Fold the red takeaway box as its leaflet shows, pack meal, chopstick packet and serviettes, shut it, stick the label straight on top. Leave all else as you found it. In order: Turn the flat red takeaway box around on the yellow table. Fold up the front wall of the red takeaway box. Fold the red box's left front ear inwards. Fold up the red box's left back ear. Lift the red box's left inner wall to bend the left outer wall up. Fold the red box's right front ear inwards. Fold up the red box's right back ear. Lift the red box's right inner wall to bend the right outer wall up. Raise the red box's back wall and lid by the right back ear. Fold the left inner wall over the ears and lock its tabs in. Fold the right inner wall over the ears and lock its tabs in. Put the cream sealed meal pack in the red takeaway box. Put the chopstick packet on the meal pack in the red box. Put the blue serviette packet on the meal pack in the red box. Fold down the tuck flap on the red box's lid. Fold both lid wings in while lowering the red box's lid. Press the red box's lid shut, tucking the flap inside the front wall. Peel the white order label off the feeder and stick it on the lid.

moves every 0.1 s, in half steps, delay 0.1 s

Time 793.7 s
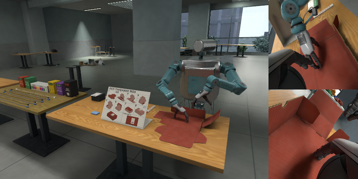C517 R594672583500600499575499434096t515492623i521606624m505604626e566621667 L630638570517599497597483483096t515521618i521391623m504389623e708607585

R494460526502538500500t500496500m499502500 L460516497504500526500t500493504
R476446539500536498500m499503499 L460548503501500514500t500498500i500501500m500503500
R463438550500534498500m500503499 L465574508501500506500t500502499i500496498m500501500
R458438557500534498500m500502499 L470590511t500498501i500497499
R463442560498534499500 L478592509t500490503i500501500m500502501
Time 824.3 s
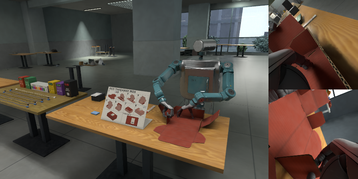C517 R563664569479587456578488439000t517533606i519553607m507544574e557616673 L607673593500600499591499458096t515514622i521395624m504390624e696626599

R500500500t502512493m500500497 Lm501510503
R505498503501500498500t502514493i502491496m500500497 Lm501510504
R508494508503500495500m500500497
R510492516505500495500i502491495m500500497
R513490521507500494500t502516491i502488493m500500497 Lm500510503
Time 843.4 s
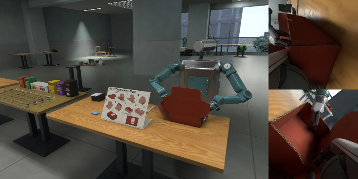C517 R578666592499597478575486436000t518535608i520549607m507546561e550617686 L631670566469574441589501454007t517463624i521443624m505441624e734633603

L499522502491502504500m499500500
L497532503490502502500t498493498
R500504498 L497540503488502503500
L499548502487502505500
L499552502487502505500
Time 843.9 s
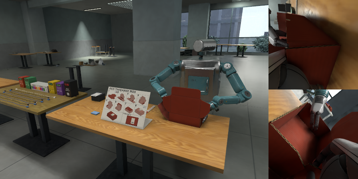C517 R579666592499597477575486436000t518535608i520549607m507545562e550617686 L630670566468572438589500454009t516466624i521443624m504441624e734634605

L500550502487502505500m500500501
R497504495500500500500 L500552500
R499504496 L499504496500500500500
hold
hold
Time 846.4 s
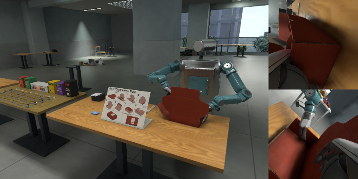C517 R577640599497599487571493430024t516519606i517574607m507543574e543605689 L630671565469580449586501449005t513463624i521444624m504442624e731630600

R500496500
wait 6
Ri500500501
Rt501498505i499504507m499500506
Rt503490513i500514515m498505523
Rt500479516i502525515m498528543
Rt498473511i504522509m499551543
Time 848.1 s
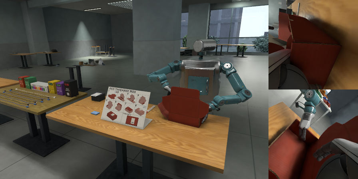C517 R577639600497599488571493430096t516489623i520603625m505604626e543604689 L630671565469580449586501449005t513463624i521444624m504442624e731630600

hold
R492500510500504500500t500503501i500493502m500497500
R481498525498508499500t500508502i500487502m500491500
R459498543493508497500t500511501i500485501m500488500e480488564
R439498554491506496500t500512501i500489500m500489500
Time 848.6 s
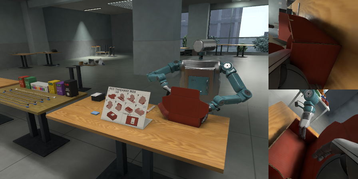C517 R575638603497599486568492427090t515493624i521595626m504601626e542604692 L630671565469580449586501449005t513462624i521444624m504442624e731630600

R424500559488500495500t500511500i500490500m500489500
R413502560488496495500t500510500i500489500m500488500
R409504559488494495500t500510500i500491500m500488500 Lt504483494i500509496
R413508556488492495500t500510500i500496500m500494500
R424520545486492493500t500508500i500498500m500495500
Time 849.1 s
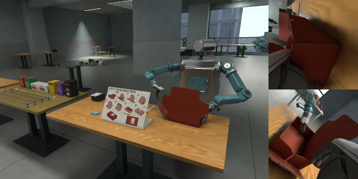C517 R554638619502597476569481430056t515509625i521579626m504582626e538600714 L630671565469580449586501449005t514463624i521444624m504442624e731630600

R440538533484492492500t500503500m500496500
R457558518483490490500t500498500m500499500 L500508502
R472570505483490490500t500503499i500496499m500498499
R494566491486490491500t500501500i501500500m500499500e510538483
R512550483488492493500t500504500i500498500m500498500
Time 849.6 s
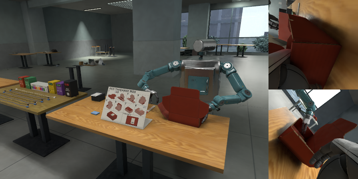C517 R542651624513592462571465440047t515515624i521576625m504578625e540605721 L630671565468580449586501449005t514462624i521444624m504442624e731630600

R529528475t500501500i500502500m500500501
R544512469m500501500
R550500468t500499500
R548494468m500500499
R544490469
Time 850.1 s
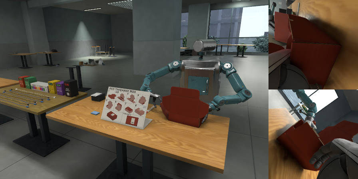C517 R551655617516590459572461443047t515516624i521578625m504578626e541611716 L630671565468580449586501449005t514462624i521444624m504442624e731630600

R542488469
R541488472
R541490472
R543492471e501500479
R543496471e501500477
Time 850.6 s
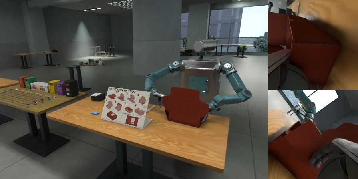C517 R563652609516590459572461443047t515516625i521578625m504577625e542612711 L630671565469580448586501449005t514462624i521444624m504442624e731630600

R543498471m500501501e505504476
R543502471e506508474
R539504472e507508476 Lm500502500
R537508475e507508476
R538514479
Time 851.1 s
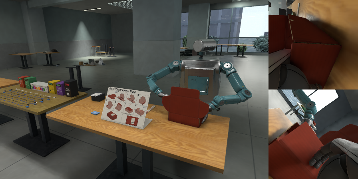C517 R573652603516590459572461443044t515516625i521571624m504578626e543613705 L630671565469580448586501449005t514462624i521444624m504442624e731630600

R539518482i501510502
R532522486505500505500i501511502
R524524488511500512500i501508501
R514520490517500521500
R508518490523500527500
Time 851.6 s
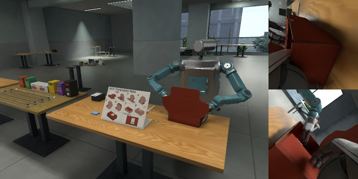C517 R581656599512592463574467441049t515516625i521581626m504578626e544614699 L630671565469580449586501449005t514462624i521444624m504442625e731630600

R504518489525500529500i500499500
R504518489525500529500i500497500
R502514491520500522500i500496500
R501510494514500515500m500499500
R497506497508500508500
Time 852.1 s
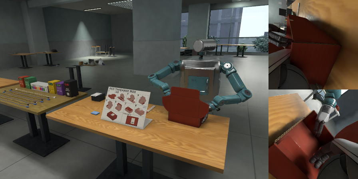C517 R582660597490598482578497438048t515516625i521579626m504578626e545609687 L630671565469580449586501449005t514462624i521444624m504442625e731630600

Ri499498500
R500502500i499498499m500500499
Lm500503499
hold
Rt500503500i501500500m500498501
R498508499500498500500t500505500m500496501
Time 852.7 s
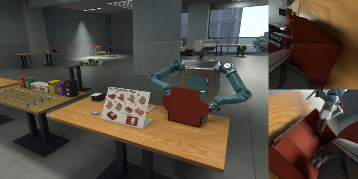C517 R581660597487598484578500438047t515516625i520578625m504578625e546609685 L630671565469580449586501449005t514462624i521444624m504442625e731630600

R498514500500494500500
R496522501500492500500t500506499i500496500m500498499
R494528501500490500500
R494530501
R495530503t500505499i500496500m500498500
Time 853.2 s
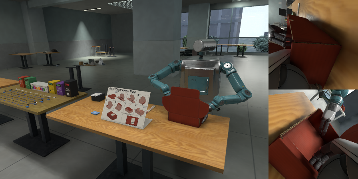C517 R581664598488598483582500442039t515521624i521575625m504575625e547610685 L630671565469580449586501449005t514462624i521444624m504442625e731630600

R497528503502498501500
R496526501m500498500
R498522500500500500500t500503500i500496500m500498500
R500514500t500504500m500498500
R498508499t501505500i500495500m500497500
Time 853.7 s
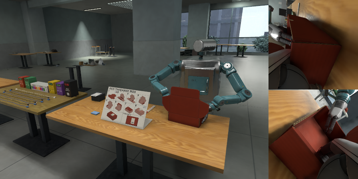C517 R580670598488598484583500444032t515525623i521572625m504572625e548613686 L630671565469580449586501449005t514462624i521444624m504442625e731630600

R500504498t501507499i500495499m500497500
Rt501508499i500494499m500496500
Rt501509498i500494499m500496500
Rt501509498
Rt501510498i500494499m500497499
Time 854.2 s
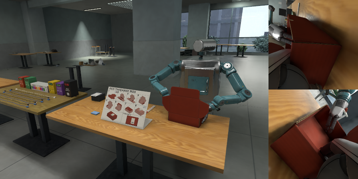C517 R580671598488598484582500443025t515528624i521568625m504568625e548613686 L630671565469580449586501449005t514462624i521444624m504442625e731630600

Rt501513497i499493498m500496499
R500502500498500500500t501515496i499491498m500495499
R498502500497500503500t501516496
R498500500495500503500t502517495i500490497m500495498e493494506
R496500501495500503500t502518495i500489497m500494498
R495502503493500504500t502519495i500488497m500493498
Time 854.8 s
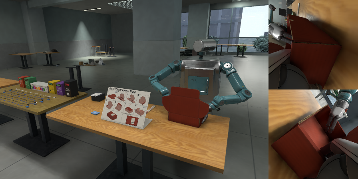C517 R580671598486597481582500443023t515529624i521567625m504567625e547613687 L630671565469580449586501449005t514462624i521444624m504442625e731630600

R497500503493500506500t502519494i500487497
R497500503493500506500t502519493i499487496m500492497 Lt504484495m500504499
R497500503493500504500t502519493i499487496m501492497
R497500503493500504500
R499500502489500507500t502518494i500488497m500493498
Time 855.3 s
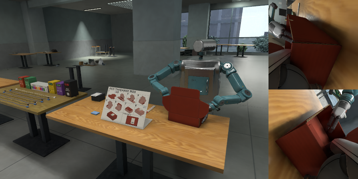C517 R578671599482595475582500443010t515536622i521561624m504562624e546613690 L630671565469580449586501449005t514462624i521444624m504442625e731630600

R499502502486500511500t502518493i500488496m500494498
R499502502481500515500t502516494i499490497 L499508502
R500502502479498515500t502516494i499491497m500495499
R500502502482498512500m500495498
R500502502487500507500t502514494m500495498
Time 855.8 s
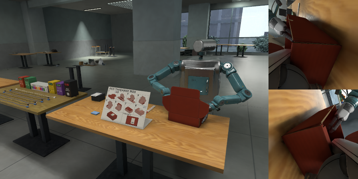C517 R578671600472588461583501444004t515539622i521558624m504559624e545614695 L630671565468580449586501449005t514462624i521444624m504442625e731630600

R500502500493500504500t502516494i500489496m500493497
Ri500489497
hold
hold
R500502500497500503500t502515495i499491497m501494498
R500502500491500506500t501511497i499493498m501496499
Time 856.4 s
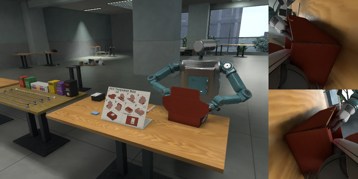C517 R578671600470585457583500444004t515539622i522558624m504559624e545615697 L630671565469580449586501449005t514462624i521444624m504442625e731630600

R500506502488500509500t501508498i499496499
R500510502484500512500t500506498i499497499m500497499
R502516500482500512500t500505498i500498499m500498499
R502522500484500512500
R502530501487500513500
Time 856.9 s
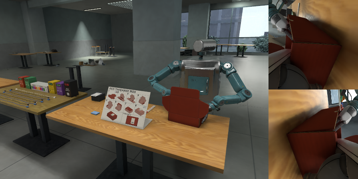C517 R578671600464578448582500443006t517537624i521558624m504558625e546618701 L630671565469580448586501449005t514462624i521444624m504442625e731630600

R502538501487500513500t499508498i500498500
R502542501489498513500t499508498
R500546502489498513500t499508498i500499500
Rm500501500
R497546503
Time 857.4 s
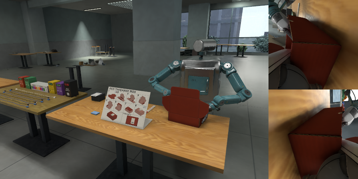C517 R579671599460573445582502443009t516532625i521556624m504557624e548622702 L630671565468580448586501449005t514462624i521444624m504442625e731630600

R494546501i500501500 Li499509497m500504497
hold
Rt501510497
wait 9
R492540502489498507500 L498508500503500497500t503487495i500508497m500504499
R492536500495498503500t501503500i500507502m500507502 L498506500505502497500t501494499i500504499m500501500
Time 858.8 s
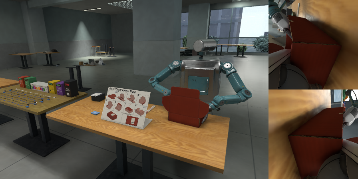C517 R579671599460574446582503443011t514531625i521556624m504558624e548622701 L630671565469580449586501449005t514462624i520443624m504442624e731630600

R491526498501498496500t501484501i500524503m500518503 L498504499507504494500t500501500i500499500m500499500
R489516496508498490500t502468500i500532502m500530502 L498502499509504494500t500501500i500499500
R488502495513500487500t501468500i501538501m500531500 L498498499509504494500t501502500i500498500m500498500
R492492494519500485500i501536498 L498490499511504493500t501502500i500498500m500497500
R497476495521498485500t500491499i502528495m500511499 L498474499513502493500t501504500i500495500m500495500
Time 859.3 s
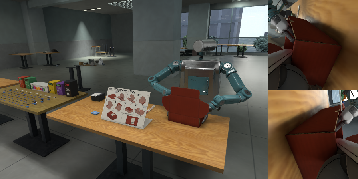C517 R578672599466582453582501443064t515505626i520581627m504587627e546617698 L630671565471584453585500447009t513465624i520441624m504440624e729629599

R497456495519498485500i501508498m500504499 L498458499516502490500t501511500i500489501m500490501
R497444497521500483500i500497501e488456476 L498446499520502487500t501516500i500484501m500485501
R497436495523500482500i500492502 L499436496523500484500t501519500i500481501m500483501
R497426495526500481500 L499426494529498483500t500519500i501481500m501482500
R497422497528502481500 L499420496531498482500t500518500i501481500m501482500
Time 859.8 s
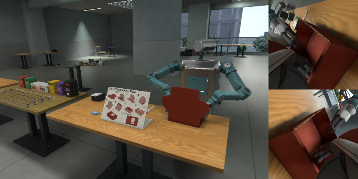C517 R578660598479593470582500443087t515496625i521600625m504597625e543607691 L630660565479592468584500446042t515481625i520424626m503424626e724622593

R498428500524508482500 L504428501527492485500t500518500i500484500m500482500
R500442508519516485500 L514446505520482489500m500490500
R498462517512526489500 L525468509513472495500i500497500
R498478525506534492500 L531482511508464498500
R499488529503538495500 L532492515506462501500
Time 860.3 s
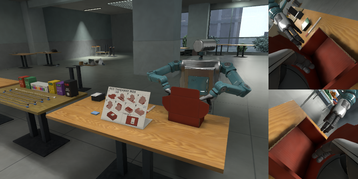C517 R578644601492599490576500435086t515496625i521598625m504597625e542600687 L633644566492599486590501457087t515504625i521402626m504402626e720613588

R499490531503538495500 L533494517506462501500
R499492531503538495500 L532494515506460501500
R499490531503540495500 L534492514506460501500
R499490531501540496500 L534492514507460503500
R499490531501538496500e491488531 L534492514505460503500
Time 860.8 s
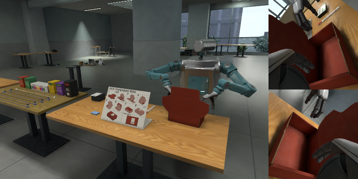C517 R578640609494600495548499412086t515496625i521598625m504597625e539598697 L642641570496599489600503491087t515505625i521403626m504403626e733615590

R499490529503538495500 L532492515504460501500
R499488529503540495500 L532492515506462501500
R499490531503540495500 L534492514506462501500
R499490531503538495500 L534492514506460501500
R499490529503538495500 L534492514506460501500
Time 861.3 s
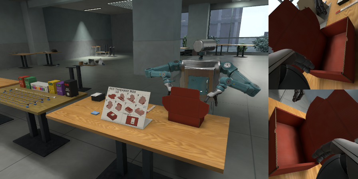C517 R577637617497600499514499401086t515496625i521598625m504597625e537596704 L651639575497600493596505527087t515505625i521403626m504403626e743615594

R500490527501536496500 L534492514506460501500
R501492520501528498500 L532494515506462501500
R499496515501518498500 L530494513504464501500e517492504
L523494509504472499500e513492501
R499500502 L516496506502482500500e504496501
